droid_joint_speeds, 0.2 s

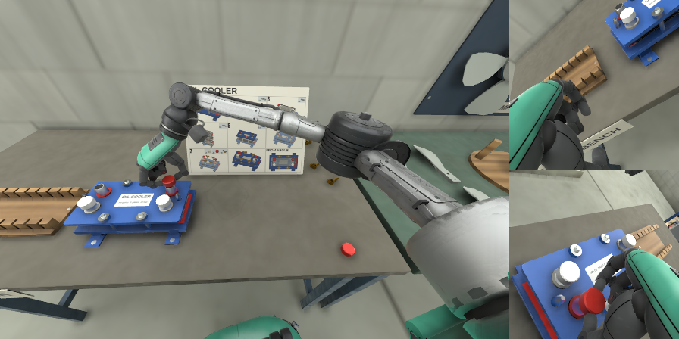R joints 91 13 -81 73 109 -71 -51, 482 108 962, 1 0 -100, -30 95 0, 17, tips 16 21 106, 19 61 107, 7 45 63, -10 43 56, -22 42 51. L joints -22 38 65 130 76 -96 -15, 301 463 979, 0 0 -100, -99 17 0, 27, tips 16 -18 107, 16 -76 108, 7 -43 74, -10 -40 66, -22 -39 60. Torso joints 241. Base. Head -15 36. Camera 141 -23 1297, 70 -21 -68, -26 -97 3

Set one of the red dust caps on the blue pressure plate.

[-0.01, -0.01, 0.00, -0.02, 0.00, 0.00, -0.01, 0.86, 0.000, 0.000, 0.000, 0.000, 0.000, 0.000, 0.000, 0.000, 0.000, 0.000, -0.001, 0.005, 0.000, 0.000, 0.000, 0.00, 0.00, 0.00, 0.00, 0.00, 0.00, 0.00, 0.71, 0.000, 0.000, 0.000, 0.000, 0.000, 0.000, 0.000, 0.000, 0.000, 0.000, 0.000, 0.000, 0.000, 0.000, 0.000, 0.000, 0.000, 0.000, 0.00, 0.00, 0.00]
